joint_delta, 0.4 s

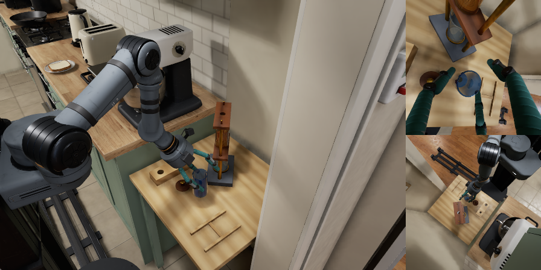R joints 69 -99 63 125 51 -46 111, 514 -52 119, 54 -15 -83, 79 -23 56, 92. Torso joints 881. Base. Camera 184 -699 890, 35 70 -62, 89 -46 -1

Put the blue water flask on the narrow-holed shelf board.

R498501503496501500500467 B500500500
